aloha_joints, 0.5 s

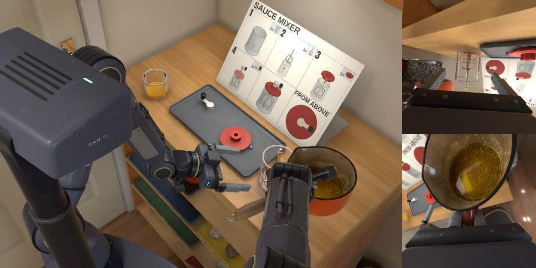R joints 43 -5 51 125 -21 35 -125, 402 -193 175, 44 10 -89, -50 -80 -34, 21. L joints -24 42 -9 128 -29 -48 -4, 472 -41 87, 63 -68 -37, 73 68 0, 110. Torso joints 526. Base. Camera -186 -328 1065, 55 34 -76, 53 -85 0
[-0.412, 0.741, -0.159, 2.236, -0.513, -0.842, -0.073, 1.00, 0.747, -0.089, 0.892, 2.188, -0.371, 0.610, -2.190, 0.19, 0.526, 0.000, 0.000, 0.000]

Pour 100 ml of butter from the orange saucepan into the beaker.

[-0.412, 0.744, -0.160, 2.235, -0.512, -0.845, -0.074, 1.00, 0.694, 0.113, 1.170, 2.096, -0.817, 1.055, -1.726, 0.00, 0.527, 0.000, 0.000, -0.001]
